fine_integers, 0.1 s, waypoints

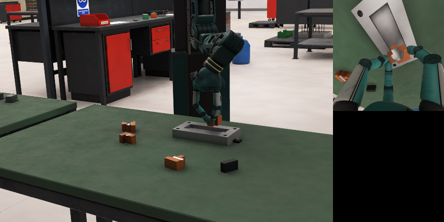R 352 -2 81, 2 1 -100, 1 100 1, 32, tips 0 -9 153, 47 27 154, -8 4 153. Base. Camera 1777 -117 497, -96 -1 -26, 0 100 -4
35167,-175,8057,230,31238,145,3171,0,-886,15307,4729,2730,15392,-779,450,15340,0,0,0

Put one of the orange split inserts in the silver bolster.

34822,-240,7358,258,31315,153,1682,0,-422,15089,2823,1584,15165,-3,-7,14894,-17,0,-6
